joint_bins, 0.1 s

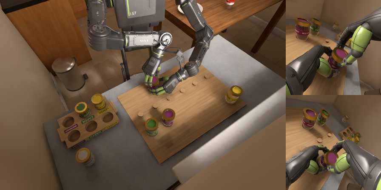R joints 89 6 -104 101 65 -107 145, 435 -18 946, 1 1 -100, 64 -77 0, 51, tips 12 13 124, 24 79 126, 6 79 125, -10 43 56, -22 41 51. L joints 32 31 -49 89 100 -45 6, 436 -12 894, -44 -75 -49, -86 51 -1, 51, tips 15 -16 124, 25 -81 125, 6 -82 126, -11 -43 56, -22 -42 51. Torso joints 461. Base. Camera 979 -170 1650, -55 9 -83, 22 97 -4

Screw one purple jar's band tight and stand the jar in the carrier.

130 124 124 122 135 130 135 97 129 127 128 128 128 128 128 128 128 128 128 128 128 128 128 127 127 128 126 129 128 125 96 128 128 128 128 128 128 128 128 128 128 128 128 128 128 128 131 128 128 128
